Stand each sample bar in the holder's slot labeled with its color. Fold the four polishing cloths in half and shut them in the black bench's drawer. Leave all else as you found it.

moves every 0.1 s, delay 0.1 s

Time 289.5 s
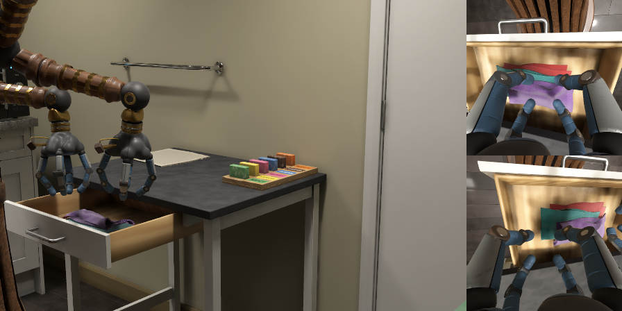C512 R420616691484598513494486599064t500458679i541500678m500542678r458500679e334515698 L368624723509597479401508491063t500541679i542500679m501458679r458500679e263538764

R500497502 L501497502
R500495506t500499500i501500500r499500500 L502493505t500501500i501500500m499499500
R500492510e499492507 L503490509501500500500
R499490514t500498500i502500500m500502500r498500500 L503488512t500502500i502500500m500498500r499500500
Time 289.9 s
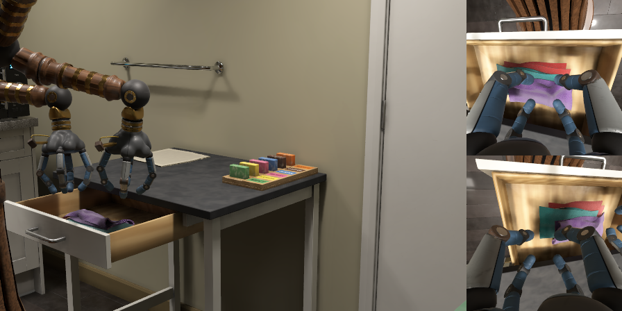C512 R420614693484598513494486599065t500458679i542500678m500542678r458500679e333514698 L368623725509597479401508491064t500542679i542500679m500458679r458500679e263537765

R498488517r499500500 L504486514501500499500i501500500
R498486520t500498500i502500500r498500500 L505483517t500502500i502500500m500498500r498500500
R498484523t500499500m500501500r499500500 L506480520501500499500i501500500e499496506
R498481527t500498500i502500500m500502500r498500500 L507478523t500502500i502500500m500498500r498500500e500496506
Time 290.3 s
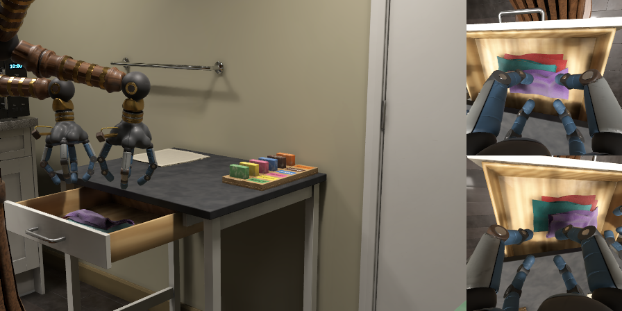C512 R419609702484598513494486599068t500456679i544500678m500544679r456500679e332510701 L370616732510597480401509491068t500544679i544500679m500456679r457500679e262535767

R498479531t500499500 L507476526502500499500e500494508
R499479533t500498500i502500500m500502500r498500500 L507474529t500502500i502500500m500498500r498500500e501493510
R499479534t500499500 L508474529502500499500e502494511
R499480534t500498500i502500500m500502500r498500500 L508476530502500499500t500502500i502500500m500498500r498500500e503494511
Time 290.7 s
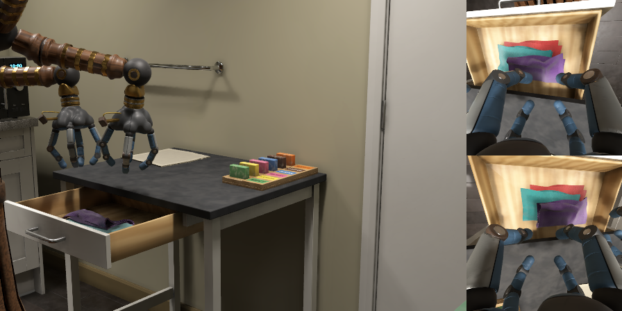C512 R418600716484598513494486599072t500454679i546500679m500546679r454500679e330503705 L374605745512598482401510491072t500546679i546500679m500454679r455500679e262533771

R500481535t500499500 L509478531t500501500
R501483535t500498500i502500500m500502500r498500500 L509479531501500499500t500501500i502500500m500498500r498500500
R502484535501500499500t500499500e503485511 L510480532t500501500
R502485536t500498500i502500500m500502500r498500500e505485512 L510482533502500499500t500502500i502500500m500498500r498500500
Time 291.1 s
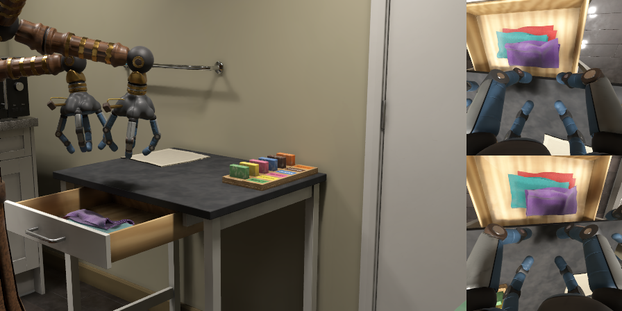C512 R418592732484598513494486599076t500452679i548500679m500548679r452500679e330496710 L377596759513598483401512491076t500548679i548500679m500452679r453500679e264530776

R503486538e507487512 L510484534
R504487538t500498500i502500500m500502500r498500500e509489512 L510485535501500499500t500502500i502500500m500498500r498500500
R505487538e510489512 L510485536501500499500
R504487537502500500500t500498500i502500500m500502500r498500500e511490512 L511486536t500502500i502500500m500498500r498500500
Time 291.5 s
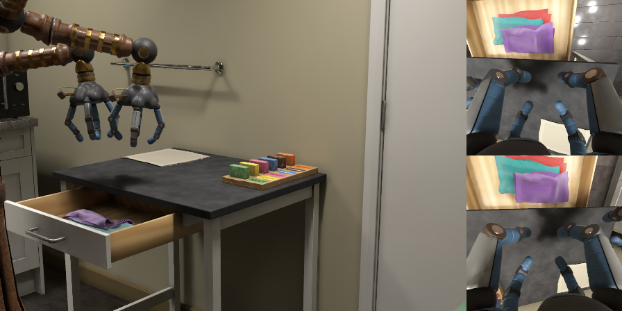C512 R420586749485598513494486599080t500450679i550500679m500550679r450500679e333490715 L382589775514598485401513492080t500550679i550500679m500450679r451500679e268526782

R504488537t500499500e511491511 L511486536502500499500
R504488537501500499500t500499500i502500500m500502500r498500500e512491511 L510486535t500502500i502500500m500498500r498500500
R505487537501500499500t500499500r499500500e513490512 L510486535t500501500m500499500
R504487538t500498500i502500500m500502500r498500500e514491512 L510487536501500499500t500502500i502500500m500498500r498500500
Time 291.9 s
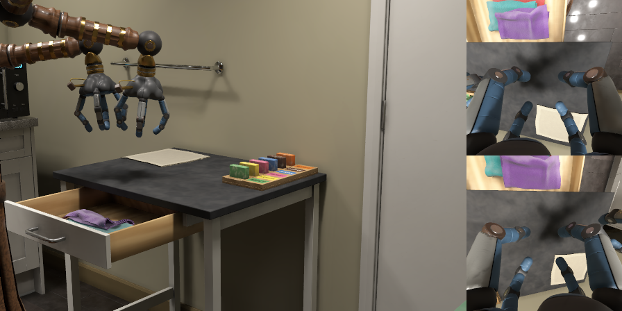C512 R422581766485598514494485599083t500449679i552500679m500552679r448500679e337486720 L387583791515598486401514492084t500552679i552500679m500448679r449500679e273521788

R505488538r499500500e516492512 L511487535t500501500
R505488537t500498500i502500500m500502500r498500500e517491512 L511486535502499499500t500502500m500498500r498500500
R505487537e517491511 L510486536502499499500t500501500
R504487537502500499500t500498500i502500500m500502500r498500500e518492511 L510486535t500502500i502500500m500498500r498500500
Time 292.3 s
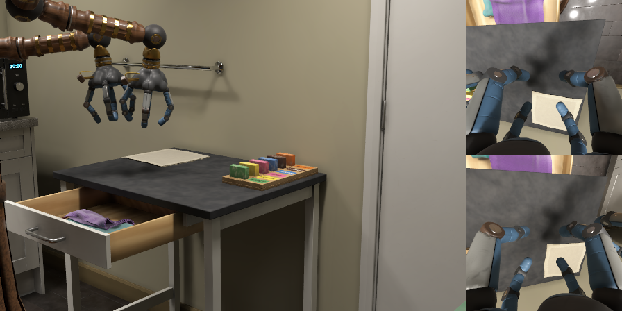C512 R424576784485598514494485599088t500446679i554500679m500554679r446500679e344482725 L392577808516598487401515492088t500554679i553500679m500446679r447500679e278515795

R504487537e519493511 L510486535501500499500t500501500
R504487537t500498500i502500500m500502500r498500500e523494512 L510486535t500502500i502500500m500498500r498500500
R504487538t500499500m500501500e525493512 L511486536502500499500t500501500
R505488537t500498500i502500500m500502500r498500500e526492511 L511486535t500502500i502500500m500498500r498500500
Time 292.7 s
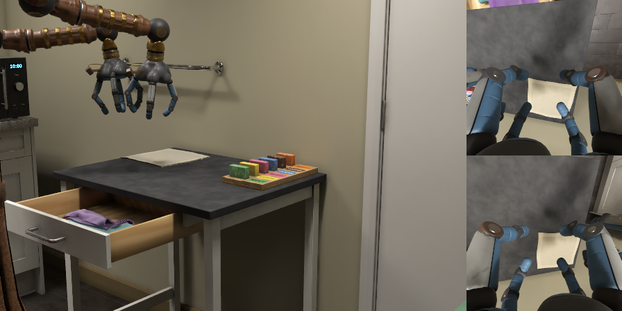C512 R426571801486598515494484598092t500444679i555500679m500556679r445500679e352478730 L396572824516598487402515492091t500556679i555500679m500444679r445500679e284509801

R505488534t500499500e526493510 L510487533501500499500
R504489531t500498500i502500500m500502500r498500500e526494509 L509487531t500502500i502500500m500498500r498500500
R502490528502500499500t500499500e523495508 L508489526502500499500t500501500m500499500
R502491524t500498500i502500500m500502500r498500500 L506490522t500502500i502500500m500498500r498500500
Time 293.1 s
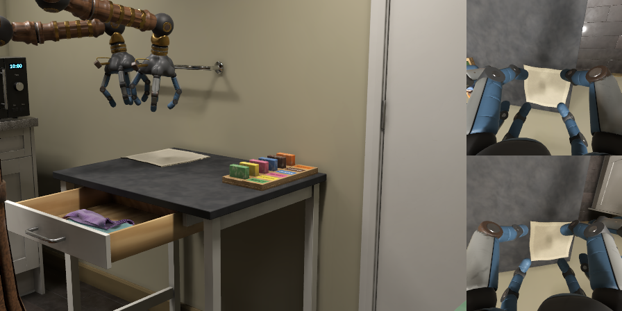C512 R428566817486598515494484598095t500442679i557500679m500557679r443500679e362475734 L401567839517598488402517493095t500558679i557500679m500443679r443500679e291502806

R502492519t500499500 L505491518501499499500t500501500
R502493516t500498500i502500500m500502500r498500500 L505492516t500502500i502500500m500498500r498500500
R502494512t500499500 L504494512t500501500
R502496508 L503495508
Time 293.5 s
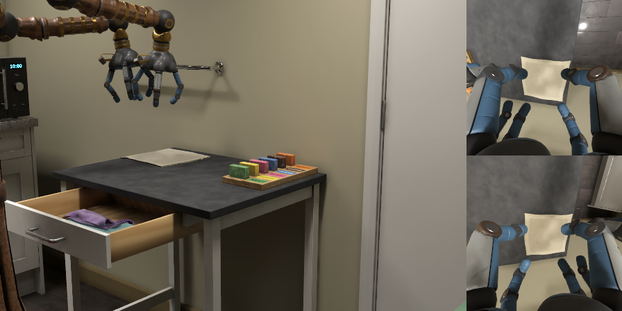C512 R429564826487598516493483598099t500441679i559500679m500559679r441500679e369473736 L403563848518598489402517492099t500559679i559500679m500441679r441500679e296498809

R501497503 L502497503501500500500
hold
R499499498 L499499498
R499499498
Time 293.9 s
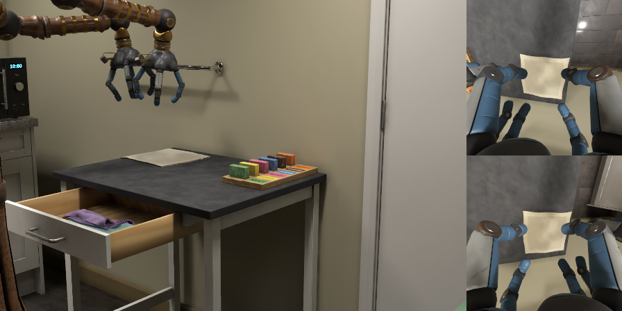C512 R429563828487598516494483598099t500441679i560500679m500560679r440500679e372473737 L404563850518598490402517492099t500560679i559500679m500440679r441500679e297496809

hold
hold
L501499498
R501498498
hold
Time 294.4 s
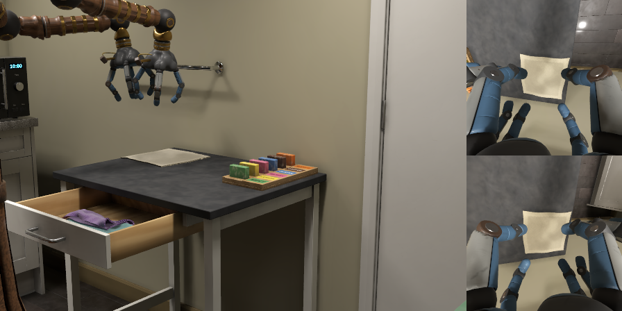C512 R429563828487598517493483598099t500441679i560500679m500560679r440500679e372473737 L404563850518598490402518492099t500560679i559500679m500440679r440500679e297497809

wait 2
R500500498 L500500498
R500504498e507505501 L500504498e503503501
R500510498e507511501 L500509498e503509501
R500515498e507517501 L500514498e503516501
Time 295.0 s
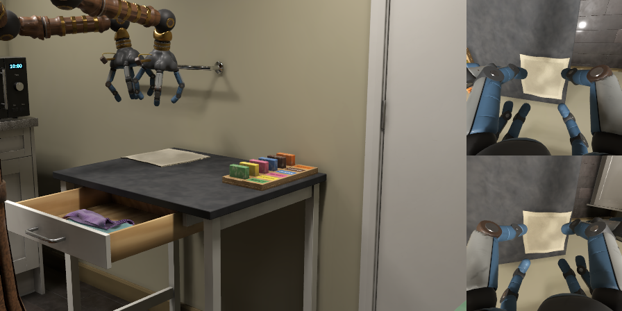C512 R429564828487598517493482598099t500441679i560500679m500560679r440500679e372473737 L404564849518598490402518492099t500560679i559500679m500440679r440500679e297497810

R500519498e507522501 L500519499e503520500
R500523498e507525500 L500523499e504522500
R500526498e508526500 L500525498e504523499
R500523498e508524501 L500523498e504522499
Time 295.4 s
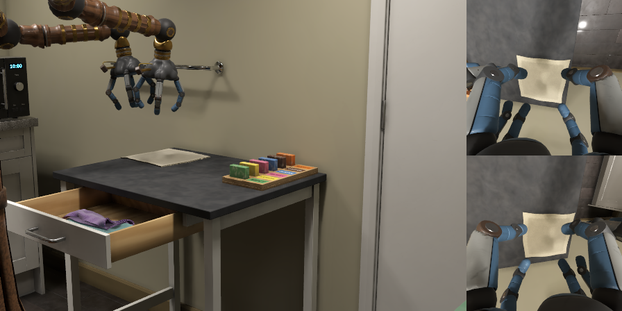C512 R429573828487598516493483598099t500441679i560500679m500560679r440500679e372482737 L403573850518598490402518492099t500560679i559500679m500440679r440500679e297505810

R500519498e507522501 L500520498e504521500
R500518498e507522501 L500518498e504520500
R500518498e507521501 L500517498e504519500
R500519498e507521501 L500518499e504519500
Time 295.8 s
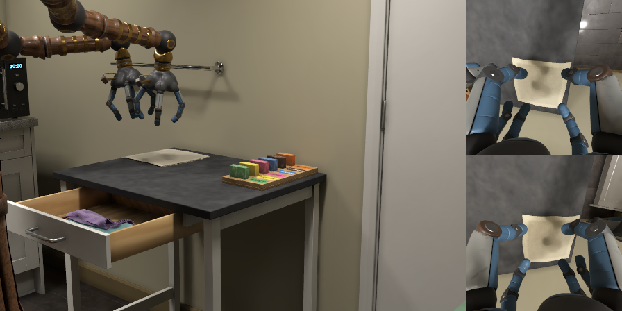C512 R429583828487598517493483598099t500441679i560500679m500560679r440500679e372491737 L403583849518598490402518492099t500560679i559500679m500440679r440500679e297515809

R500518498e507521501 L500518499e504519501
R500519498e507522501 L501519498e503520500
R500519499e507522501 L500519498e503520500
R500520498e507522501 L500520498e503521500
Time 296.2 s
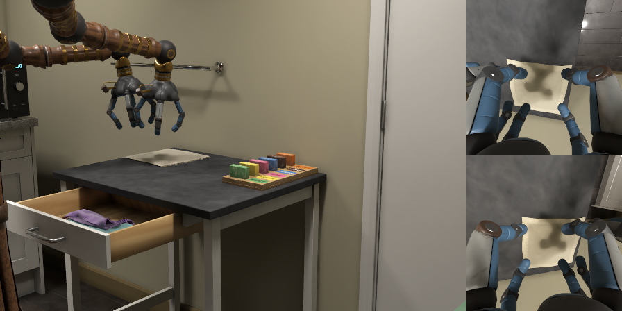C512 R429591828487598517493483598099t500441679i560500679m500560679r440500679e372500737 L404591849518598490402518492099t500560679i559500679m500440679r440500679e297524809

R500519498e506522501 L500519499e503521500
R500520498e506523501 L500519498e503521500
R500521498e507524501 L500521498e503521500
R500521498e507523501 L500521499e504522500
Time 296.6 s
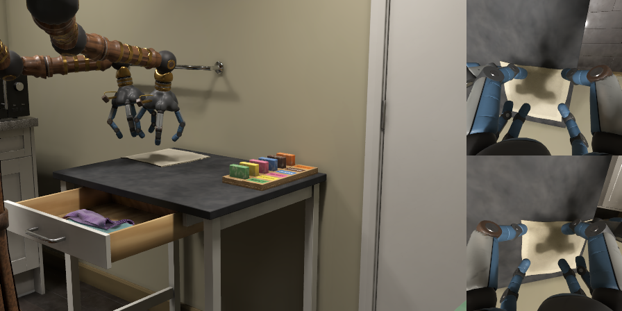C512 R429601828487598517493483598099t500441679i560500679m500560679r440500679e372509737 L404600849518598490402518492099t500560679i559500679m500440679r440500679e297533809

R500521499e507523501 L500521499e504522500
R500519499e506522501 L500518498e503521500
R500514498e505520501 L500514498e502519501
R500508498e505514501 L500509499e503513501
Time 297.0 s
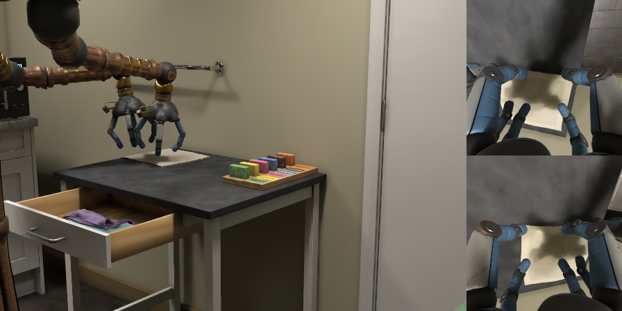C512 R429610828487598517493483598099t500441679i560500679m500560679r440500679e372519737 L404610849518598490402518492099t500560679i559500679m500440679r440500679e297543809

R500503498
hold
hold
hold
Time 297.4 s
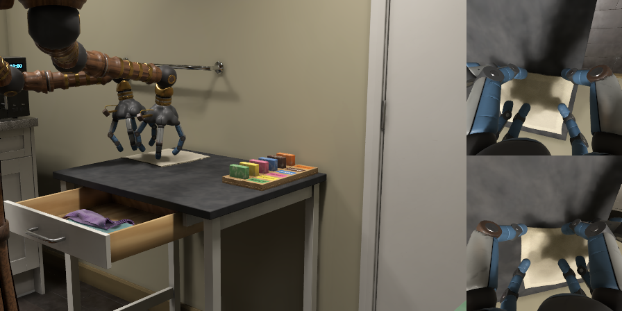C512 R429612828487598517493482598099t500441679i560500679m500560679r440500679e372522737 L404612849518598490402518492099t500560679i559500679m500440679r440500679e297546810

hold
R499502499 L500502499
R497503500 L501504500
R496505500 L501505501
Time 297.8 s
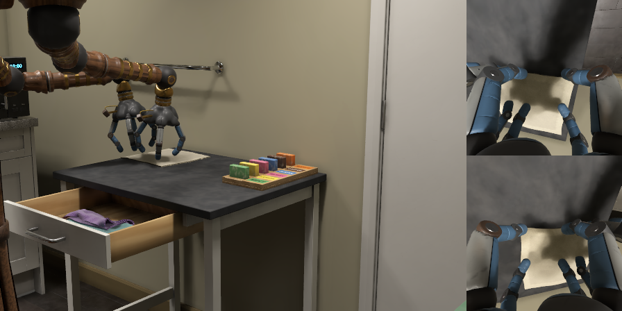C512 R429613828487598516493483598099t500441679i560500679m500560679r440500679e372522737 L404613850518598490402517492099t500560679i559500679m500440679r440500679e297546810

R496507500 L501506502
R496508500 L501508502
R496508500 L501508501
R496508499 L501508500
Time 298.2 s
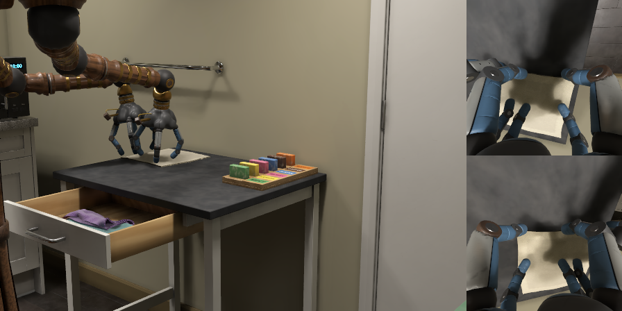C512 R427617829487598516494483598099t500441679i560500679m500560679r440500679e372524737 L404617851518598489402517492099t500560679i559500679m500440679r440500679e299547809

R498507499 L501507500
R499506499 L500506499
R500505498 L500504499
hold
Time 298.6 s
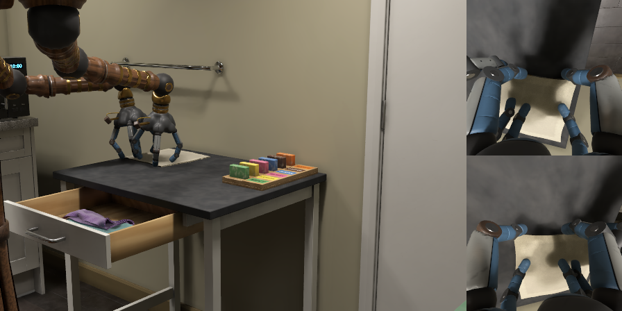C512 R426620829487598516493483598099t500441679i560500679m500560679r440500679e373526736 L404620851518598489402517492099t500560679i559500679m500440679r440500679e300548808

L500500498
Lr500501500
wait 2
R500500499r500500499 Lr499501500
Rt500499500
hold
Rt500502500i498500500m500498500r502500500 L500501499t500499501i498500500m500502500r502501500
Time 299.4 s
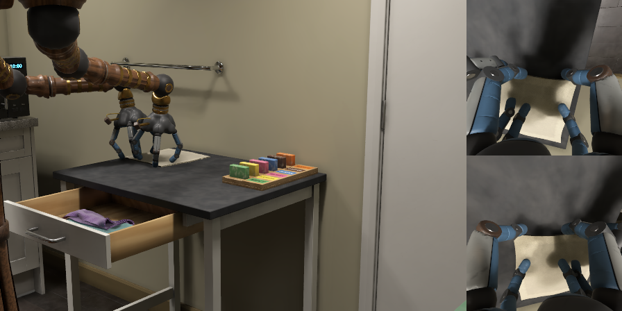C512 R426620829487598516493483598100t500440679i560500679m500560679r440500678e373526736 L404620851518598490402517493099t500559679i559500679m500440679r440500679e300549808

R501501499t500504500i494500499m500494499r506500500 Lt500497500i494500499m500506499r506500499
R502501499t500510498i486500497m500486497r514500498 L500500500t500492498i487500497m500513497r513500497
R503500499t500517496i476500494m500476494r523500494 L501501501t500484496i477500494m500522494r523500494
R503500499t500518495i476500493m500476493r524500493 L501500502t500484496i478500494m500521494r522500494
R502499499t500496502i508500503m500508503r493500503 L500499501t500503502i507500503m500493503r493500503
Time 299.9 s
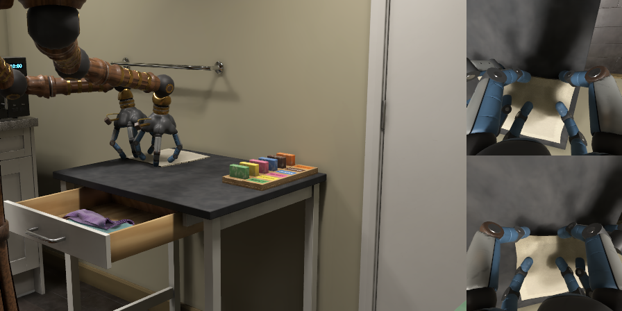C512 R427621829487598516494483598075t500451677i546500676m500546676r454500676e374527736 L404621852518598490402517492077t500550677i546500676m500454676r454500676e300549808

R502499498t500491504i514500505m500514505r486500505 L499499501t500507503i513500505m500488505r487500505
R502500498i514500505 L500500501t500507503m500488504
R502501499t500499501i502500501m500502501r497500501 L500501501t500501501i502500501m500498501r498500501
R503502499t500502500i494500499m500494499r506500499 L500502501t500499500i494500498m500505499r504500499
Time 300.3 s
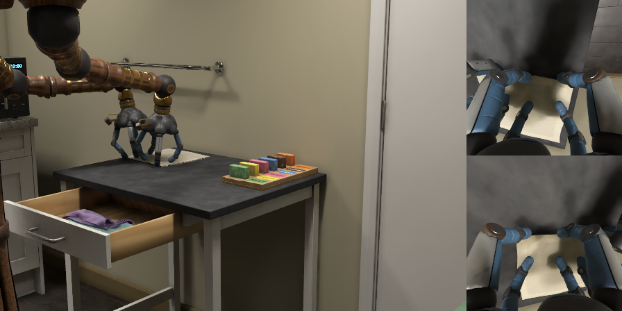C512 R428621829487598517493483598079t500451678i550500678m500550678r451500678e375527736 L405621853518598490402518492079t500549678i550500679m500450678r451500678e301549808

R504502499t500508498i485500496m500485496r514500497 L500502502t500494499i486500496m500513497r512500497
R504501499t500515495i475500492m500476492r524500492 L500502503t500486496i476500492m500523492r522501493
R503501499t500520492i472500488m500472488r528500488 L500501502t500480493i471500488m500529488r529501488
R502499499t500515495i480500492m500480492r521500492 L500500501t500483494i478500491m500522491r522500491
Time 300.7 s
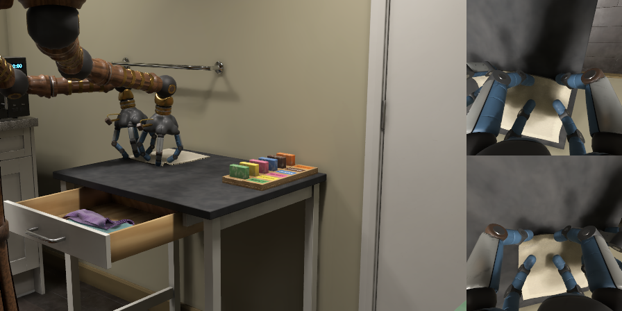C512 R429622829487598516494483598056t500459676i535500675m500535675r464500675e376527736 L404622854518598490402517492059t500542676i536500675m500463675r463500675e302548809

R502498498t500489506i519500508m500519508r481500508 L499498500t500510505i519500508m500483508r482500508
R500498498 L500498498t500519508m500475511
R499499498 Lt500520507r478500508
Rt500493502 Lt500510503
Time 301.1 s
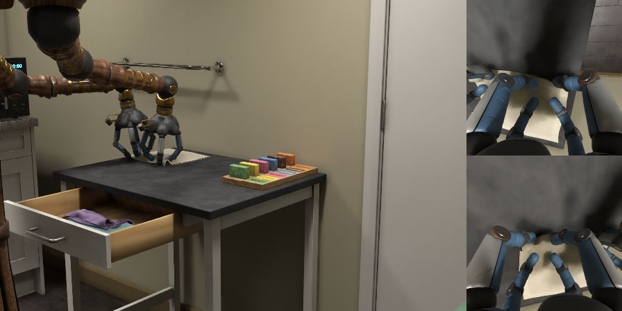C512 R430622829487598517494482598055t500462677i536500677m500537676r464500676e376527736 L405622855518598490402518492055t500539677i536500677m500464677r464500677e302548809

Rt500494502r495500502 Lr495500501
Rt500494501 Lt500507502r496500501
Rt500495502i499500500 Lt500506502i499500500r497500501
R502501497t500499501m500499500r500500501 L498502500t500500501i495500499m500504499r503500500
R504501498t500506499i489500497m500489497r510500497 L497502502t500492498i486500495m500514496r513500496
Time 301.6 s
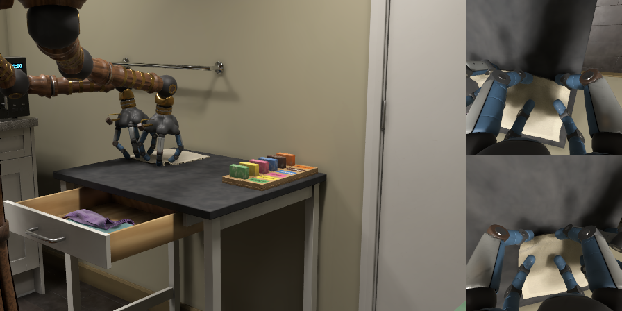C512 R429621829487598517493483598067t500458678i544500679m500545679r457500678e376527736 L405621855518598490402517492068t500543678i545500679m500456679r457500678e302548809

R505502498t500512496i481500493m500481493r518499493 L497502504t500485495i476500491m500524491r523500491
R504501499t500519492i472500488m500472488r527499488 L499501503t500480492i472500487m500529487r529501487
R502499499t500518492i475500488m500475488r524499488 L500499501t500484493i478500490m500522490r522500490
R502499498t500511496i485500494m500485494r515500494 L500499500t500492497i491500497m500509497r509500497
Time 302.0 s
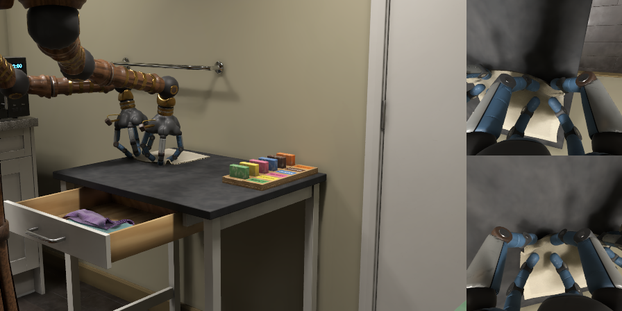C512 R431622829487598516493483598036t500471674i525500672m500526672r475500672e378528736 L404622856518598489402517492029t500528673i522500670m500478670r478500670e302548809

R502500498t500506499m500493499r507500499 L500500500t500499501i501500503m500499503r499500503
R502501499t500500503i502500504m500503505r499500504 L500501501t500504504i507500506m500493506r493500506
R502501499t500499503i504500505m500504505r497500504 L500502501t500505505i508500506m500492506r493500506
R502502499t500497503i507500506m500507505r494500505 L500502501t500505504i508500505m500492505r492500505
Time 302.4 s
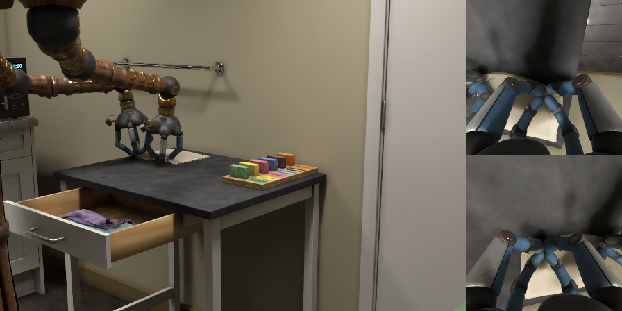C512 R432623830487598517493483598013t500480672i513500668m500513668r487500669e379528737 L404623857518598490402518492017t500521672i515500669m500485670r485500669e302548809

R502502499t500498503i506500505m500506505r494500505 L501501500t500501502i502500502m500498502r498500502
R503501498t500497503i506500504m500507504r494500504 L501501501t500501502i501500502m500499501r498500502
R503501498m500504502 L500501501t500496499i494500498m500507497r506500498
R504502499i503500502m500503501r496499502 L500501502t500493497i490500495m500511495r510500495
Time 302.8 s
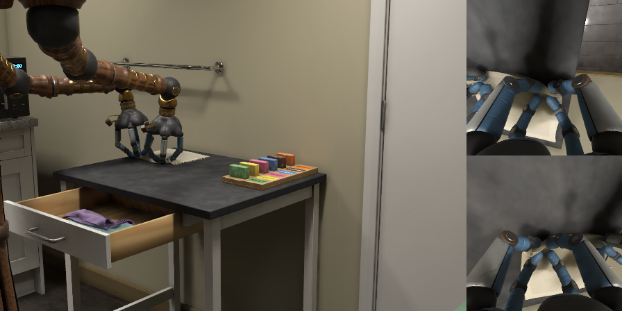C512 R432623830487598517493483598022t500479675i520500674m500521675r481501674e380528737 L404623858518598490402517492025t500523675i520500674m500479674r480500674e303548809

Rt500496503i503500502m500503502r496499503 Lt500495499i493500497m500507497r507500497
Ri504500502m500503502r495500503 L501500500t500500501i500500501m500500501r501501500
Rt500495503m500503502r494500503 Lt500502502i505500503m500494504r496502503
Rr495500503 Lt500503503i506500504m500493505r495502504
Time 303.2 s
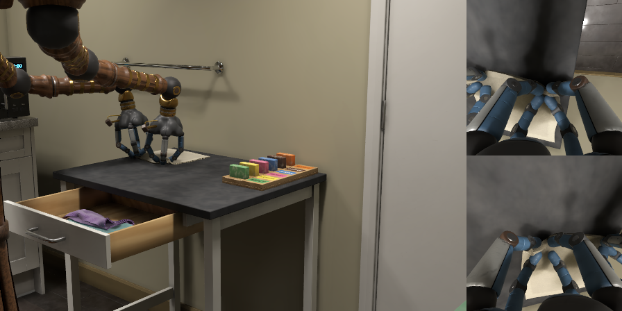C512 R433623830487598516494483598027t500479675i523500676m500525677r480500675e381528737 L404623859518598490402517492014t500520674i515500672m500486671r485498672e304548809

Ri503500502m500502501r495500503 Lt500505503i507500504m500492504r493502504
Lt500504503
Rr494500503 Li504501503m500497502
Rt500496502i499500500m500499500r496500502 Lt500503502i501501501m500500501r497501502
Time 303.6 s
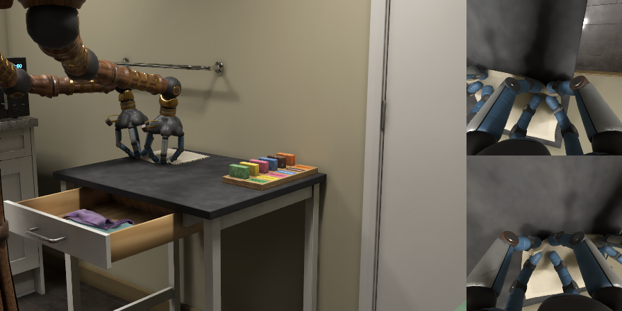C512 R433623830487598516494483598029t500478676i525500678m500527678r479500676e381528737 L404623859518598490402517492024t500521675i521499675m500478676r481499675e304548809

R502502498t500505498i487500493m500486493r508500496 Lt500494498i489501495m500513494r510500496
Rt500515492i473500483m500472483r522500486 Lt500484491i474500484m500528483r524500485
Rt500524485i463500473m500463473r534500475 L500501499t500478487i468500477m500533477r531501478
R500499498i472499480m500474482r529499479 Lt500483490i478501485m500520486r524503483
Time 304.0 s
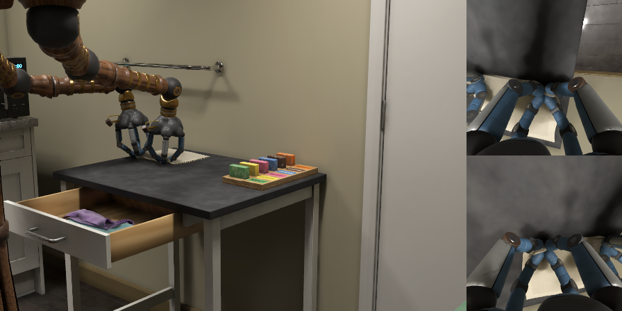C512 R433624830487598516494483598006t500485672i512500671m499511669r486503672e381528737 L404624859518598490402517492006t500516674i510500671m499490670r487497672e304548809

Rt500513492i480500487m502482489r523497485 Lt500487492i484500490m501515490r520503487
R500499497t500515491i478501485m502480487r525497483 L500499498t500489493i486500492m501513492r518503489
Rt500514492i480501486m502482488r524497484 L500500498t500490495i489500493m501511494r516503491
R500501498t500513492i482501487m502484489r523497485 Lt500491495i491500494m501509495r514503492
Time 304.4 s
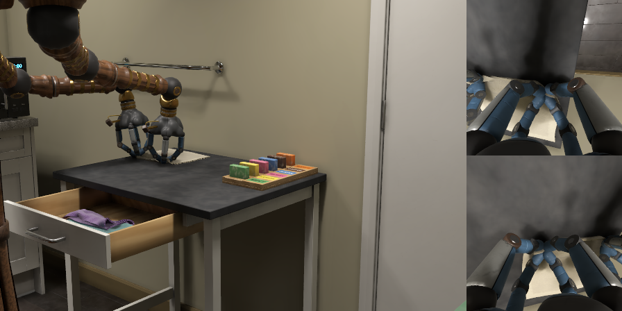C512 R433623830487598517494482598004t500486673i511499671m498510670r486503673e381528737 L404623859518598490402518492006t500516674i509500671m499490671r487497673e304548809

Rt500511493i484501489m502486491r520497487 L500501499t500493496i493500496m501507496r512503493
Rt500512493i483501489m502485491r521497487 Lt500492496i491500496m501509496r513503493
Rt500518488i475500481m502477483r529497479 Lt500483489i480500486m501520486r524503483
Rt500519487i474500480m502476482r530497477 L500501498t500478485i474500479m501526480r530503476
Rt500520487m502475482r531497477 Lt500478485i473500479m501527480r531503476
Ri474501480
hold
Rt500520486i473501479m501475481 Lt500478485m501527479r531503476
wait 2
R500499498r532497476 L500499499
R500494498e508495500 L500493499e505493500
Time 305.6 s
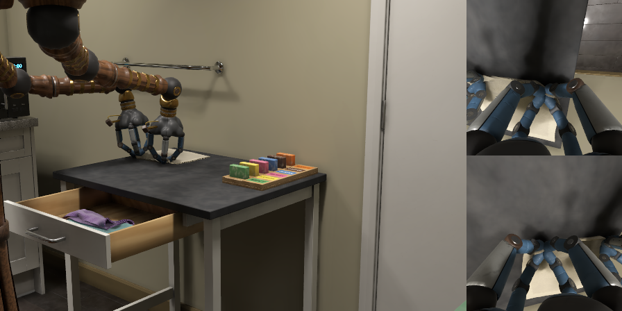C512 R433623830487598517494482598004t500487674i510500672m498510671r486503673e381528737 L404623859518598490402518492004t500515675i509500672m499491671r487497674e304548809

R500485498e508486500 L500485498e505484500
R500476498t500519487i475501480m501476482r530497477e507479500 L499476498500500500500t500479486i474500480m501525481r530503477e504478500
R500472497t500514492i483501488m501483489r524496484e506478501 L499472498t500484490i481500487m501519487r524503484e504476501
R500473498t500509495i490501493m501490494r517496490e507479501 L500473499t500489494i488500492m501512493r517503490e504477501
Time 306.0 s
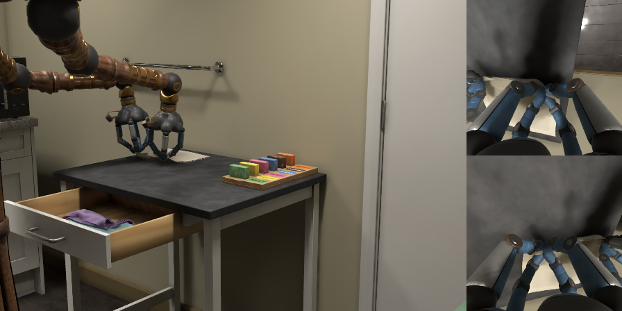C512 R433618830487598517494482598002t500487674i508499671m499509670r487504674e380523737 L404618859518598489402517492004t500515675i509500672m499491671r487497674e303542809

R500478499t500505497i495502497m501495498r512496494e509481501 L500478499t500493496i493500496m501507496r511503493e505479500
R501482499e510482500 L500481499t500492496r512503493e506480500
R500486498t500507497m501494497r513496493e511484500 L500486498e506482499
Ri493502496 L500493498i492499495
